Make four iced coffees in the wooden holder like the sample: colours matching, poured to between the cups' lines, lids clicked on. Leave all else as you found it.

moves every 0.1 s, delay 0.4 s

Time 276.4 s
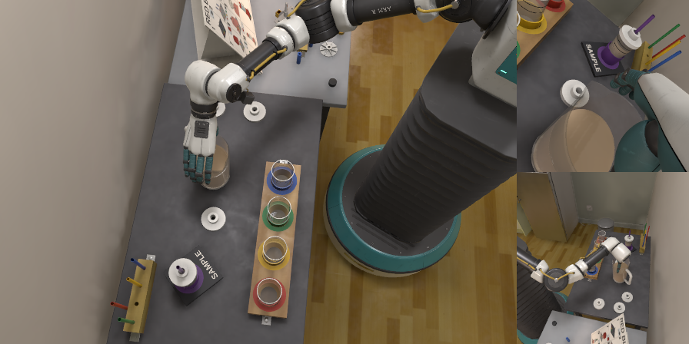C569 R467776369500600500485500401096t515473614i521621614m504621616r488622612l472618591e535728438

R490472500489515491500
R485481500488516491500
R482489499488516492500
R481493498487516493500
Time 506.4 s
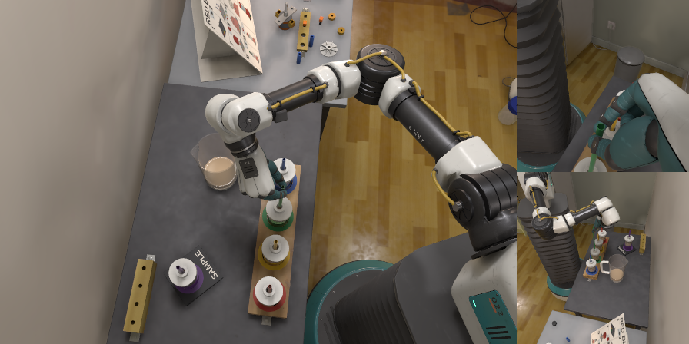C569 R511744335549587502503500400000t516538624i516555625m506545563r490542556l478541551e559704382

R500501499
R500504499
R500505499
R501505499
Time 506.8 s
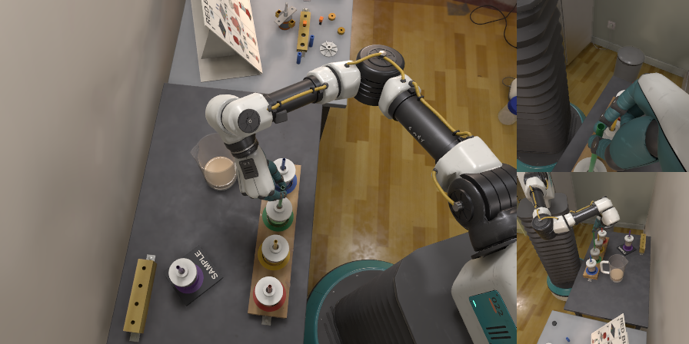C569 R511744335549587502503500400000t516538624i516555625m506545563r490542556l478541551e559704382

R501503499
R501501499
hold
R500499499
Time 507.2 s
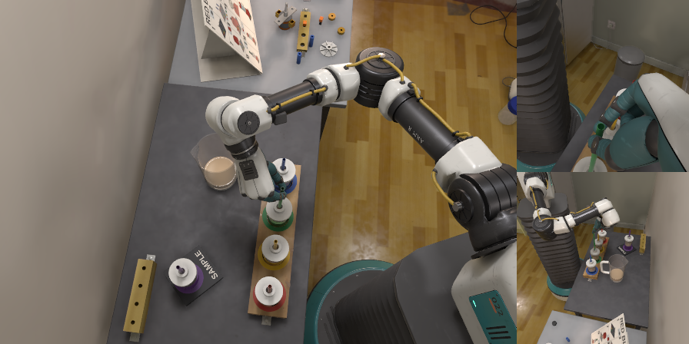C569 R511746335549587502503500400000t516538624i516555625m506545563r490542556l478541551e559706382

hold
hold
R501500499
R501502500
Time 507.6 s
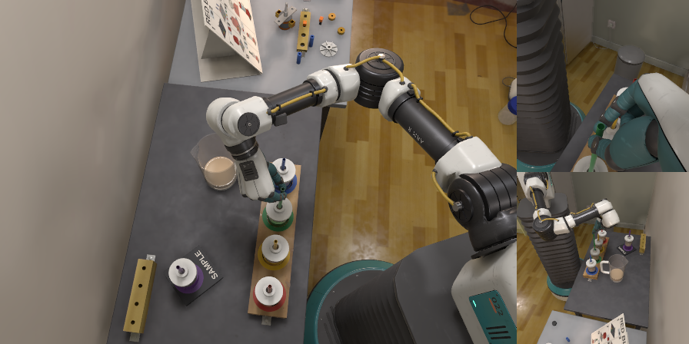C569 R511747335549587502503500400000t516538624i516555625m506545563r490542556l478541551e559706382

R501507501t500511497i502488495
R500512502
R500517504
R500521506
